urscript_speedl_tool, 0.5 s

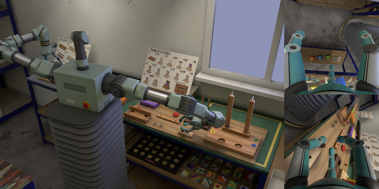R 224 1042 1412, -74 47 48, 27 -44 85, 34, tips 0 -25 147, 22 12 146, -21 13 147. L -668 780 1786, 0 100 0, 100 0 6, 142, tips 0 82 147, 71 -41 147, -71 -41 147. Base. Camera 1131, -1 50 86, 100 3 0

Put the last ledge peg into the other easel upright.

speedl(in_tool([-0.034, -0.020, 0.021, 0.00, 0.00, 0.00]), a=5) # right
rq_move(194) # right
set_thumb([0.000, 0.000, 0.000]) # right
set_index([0.000, 0.000, 0.000]) # right
set_middle([0.000, 0.000, 0.000]) # right
speedl(in_tool([0.000, 0.000, 0.000, 0.00, 0.00, 0.00]), a=5) # left
rq_move(0) # left
set_thumb([0.000, 0.000, 0.000]) # left
set_index([0.000, 0.000, 0.000]) # left
set_middle([0.000, 0.000, 0.000]) # left
set_base([0.000, 0.000, 0.000])
